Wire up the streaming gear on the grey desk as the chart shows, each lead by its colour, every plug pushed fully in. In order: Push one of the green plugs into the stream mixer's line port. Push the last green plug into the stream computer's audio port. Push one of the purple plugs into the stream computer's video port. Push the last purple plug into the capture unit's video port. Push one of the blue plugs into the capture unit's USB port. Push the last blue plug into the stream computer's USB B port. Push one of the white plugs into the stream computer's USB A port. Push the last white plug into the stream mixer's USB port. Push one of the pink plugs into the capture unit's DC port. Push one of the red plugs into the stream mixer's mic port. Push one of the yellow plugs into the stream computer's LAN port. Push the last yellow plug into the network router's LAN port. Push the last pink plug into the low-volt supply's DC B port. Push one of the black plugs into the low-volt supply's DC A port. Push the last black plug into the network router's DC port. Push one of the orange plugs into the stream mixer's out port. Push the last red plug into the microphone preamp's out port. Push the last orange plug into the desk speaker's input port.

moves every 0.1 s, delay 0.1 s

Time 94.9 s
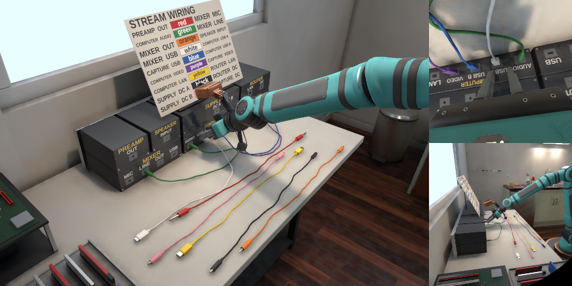C533 R492653495439563549438501421029

R483489453500479500500
R480491449499477500500
R479492448499476500500
R479492447499475500500
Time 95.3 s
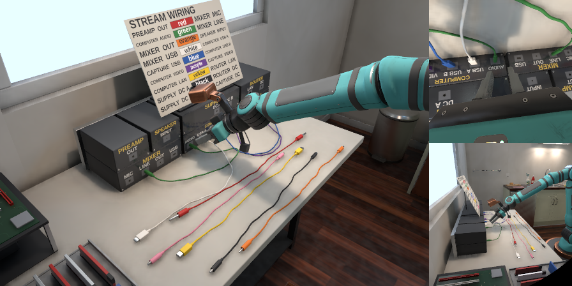C533 R486650479430564532460501408032

R479492447499475500500
R480493447499475500500
R480494447499475500500
R479496446499475500500
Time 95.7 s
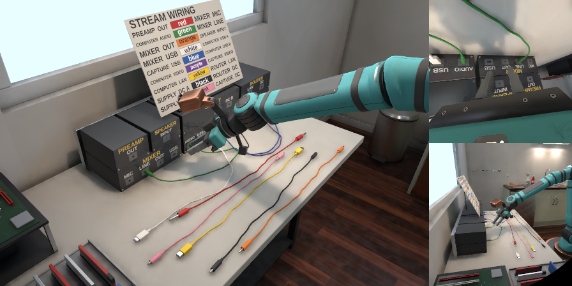C533 R479648461424564511487501401032

R479497447499475500500
R480498447499475500500
R480499447499475500500
R480500447499476500500
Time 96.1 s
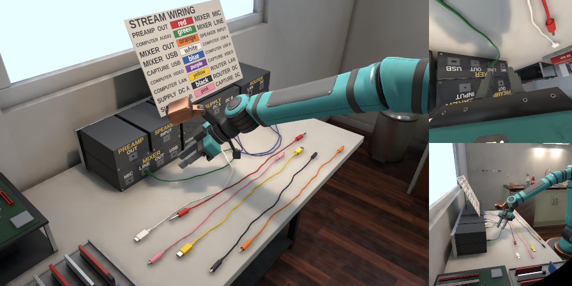C533 R472647443424564489516501401032

R480501446499476500500
R480501447499476500500
R481502447499475500500
R481503447499475500500
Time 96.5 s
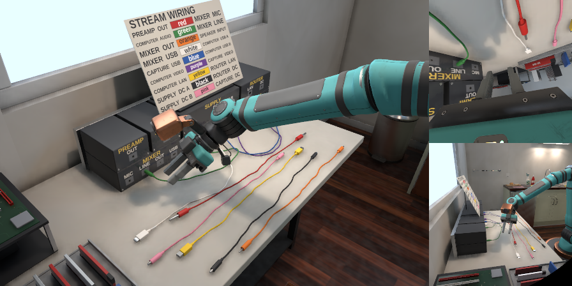C533 R465648425430564468542501409032

R481504447499475500500
R481503448499476500500
R482504452499479500500
R483506459499483500500
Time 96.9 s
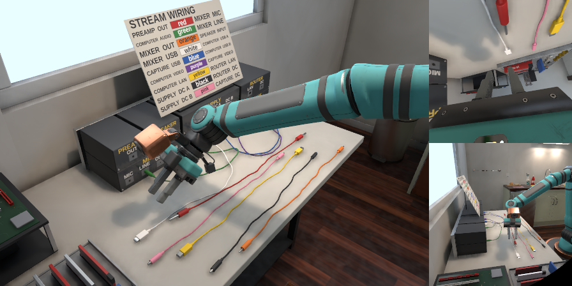C533 R459649408442564450565501424032

R485507468499488500500
R488507479
R492505487500497500500
R496502493
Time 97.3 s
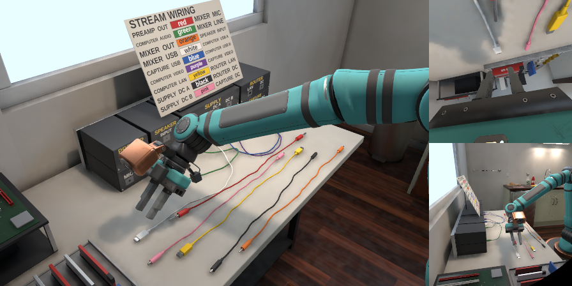C533 R454652399448564444573500431032

R499501497500499500500
R500500499
hold
hold
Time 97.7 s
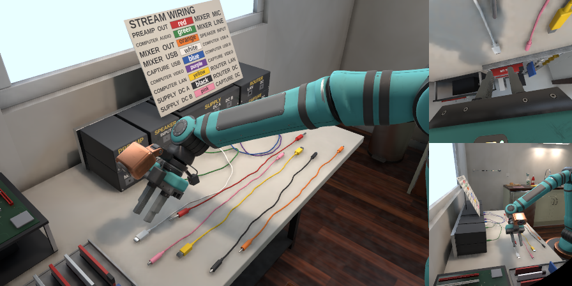C533 R454653398448564444573500432032

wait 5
R500509499500499500500
R499521497500498500500
R498530497500498500500
R498532497500498500500
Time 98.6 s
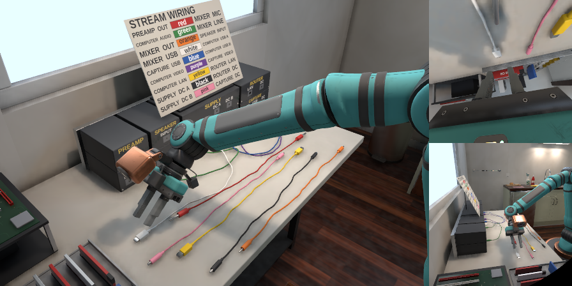C533 R453658398449564443574500433032

R500526498
R501519498
R501510499
R501504500
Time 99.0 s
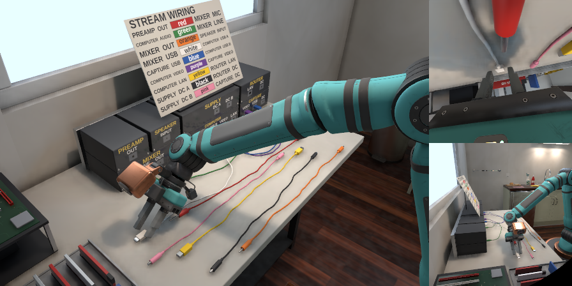C533 R453666397450564442575500434032

R501501500
R501500500
R501499500500500500468
R501499500
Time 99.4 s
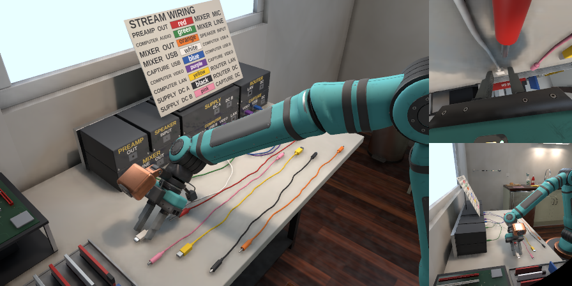C533 R453667397450565442575500434019

hold
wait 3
R502486501500503500500
R503473502500506500500
R508463509502512499500
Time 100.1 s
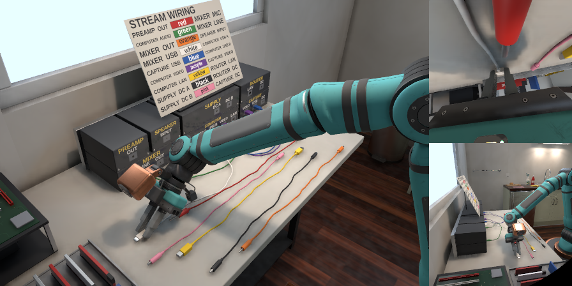C533 R453665397449565443574500433017

R514462516503517498500
R519467524504521497500
R523472529504523495500
R524475532504524494500
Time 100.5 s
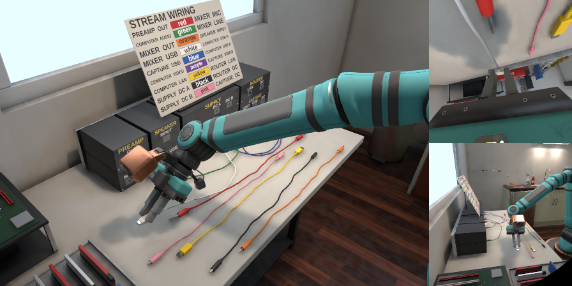C533 R457654403441568456560500420017

R525476533504524494500
R524479534503524495500
R524482535503524495500
R522486538502525496500
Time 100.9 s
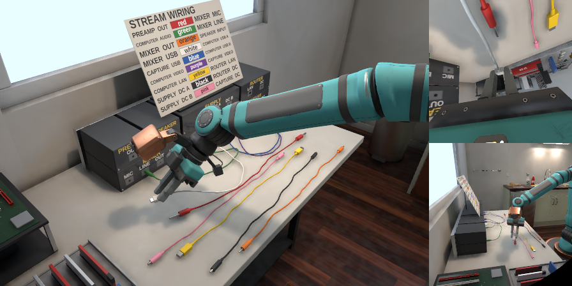C533 R465646414436573476535499406017

R520489540501525497500
R518494542501525499500
R516498544501525501500
R514502546501525502500
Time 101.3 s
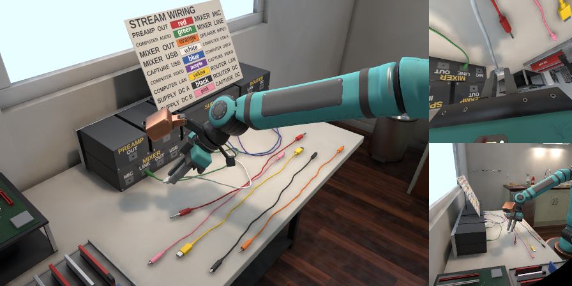C533 R471643428434575495507499400017

R512507547501525503500
R510512548502525505500
R509515549502524506500
R508517550503524507500
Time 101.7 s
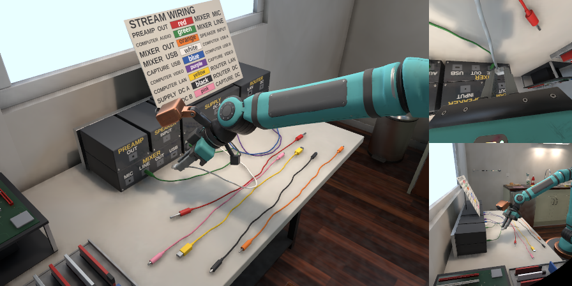C533 R475646444432572515478499402017

R508518550503524506500
R506519548504523506500
R505518544504522505500
R502516534503517504500
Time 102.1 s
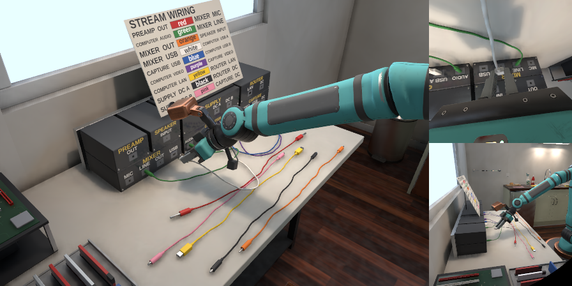C533 R477652460434567535453499412017

R500513524503513503500
R497511515502509501500
R496508509501506501500
R496507506500504501500
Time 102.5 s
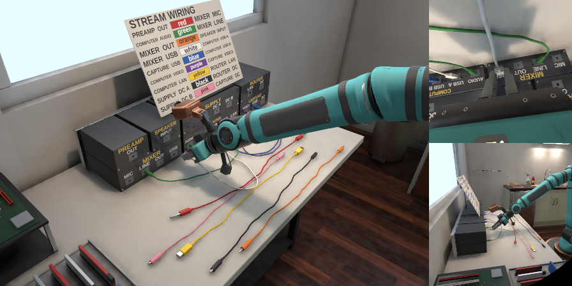C533 R476657469438564546440500420017

R496506505500504501500
R496506505500504500500
R496505505
R496505505500503500500
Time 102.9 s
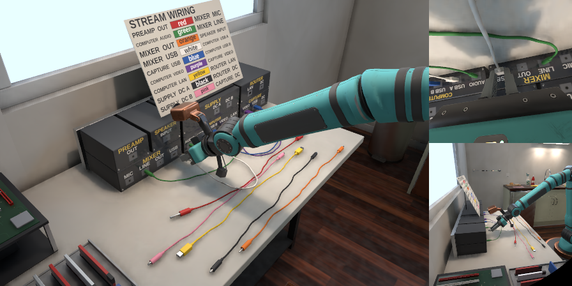C533 R475660470440564549436500423017

R495504505500503500500
R494504506501503500500
R494502506
R495501505
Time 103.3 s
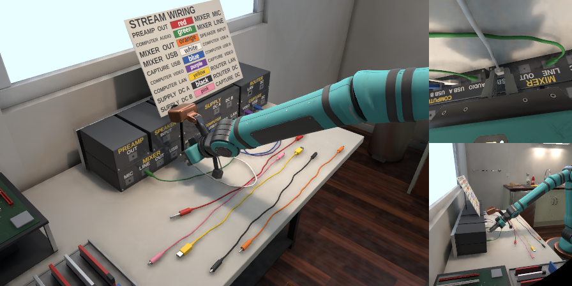C533 R473661472442564551434500425017

R497499503500501500500
hold
hold
hold
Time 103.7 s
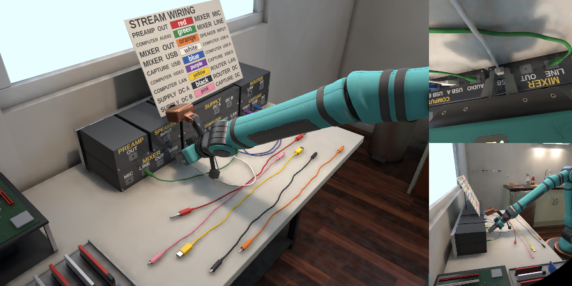C533 R471662474443564552433500426017

R500499501
R499499501
R498499502
R497498502
R496498503
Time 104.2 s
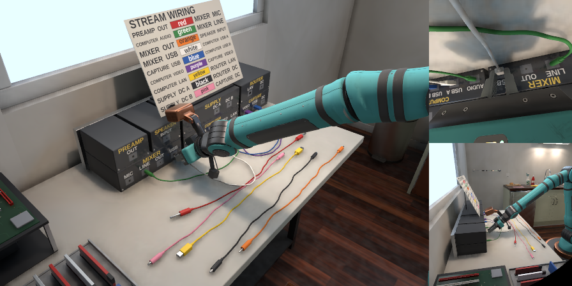C533 R471662474443564552433500426017

R496499504
R495499505
R495499506
R494499507
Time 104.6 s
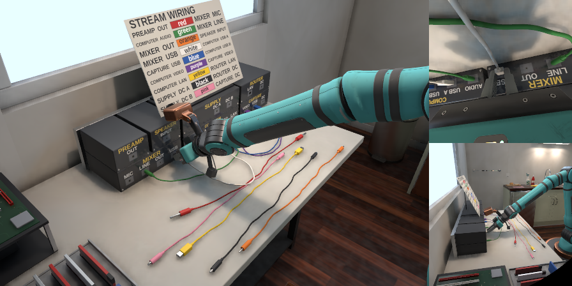C533 R469662475443564552433500426017

R493499507
R493499507500501501500
R496499504
R499499502
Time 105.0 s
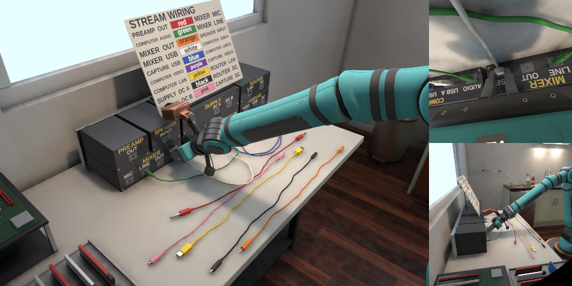C533 R468662476443564552433500426017

R501499500
hold
hold
R501498500500500500500
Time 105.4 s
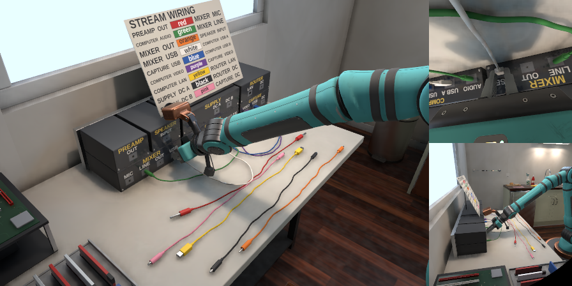C533 R468662476443564552433500426017

hold
hold
hold
hold
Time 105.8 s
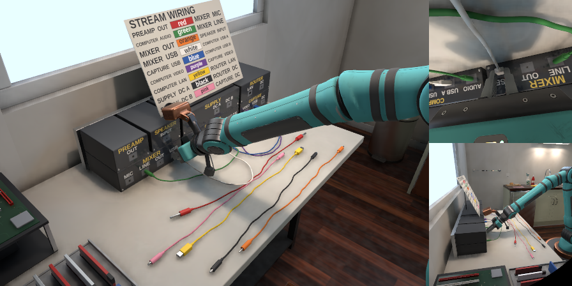C533 R468662476443564552433500426017

R501499500500500500512
hold
hold
hold
R503492498
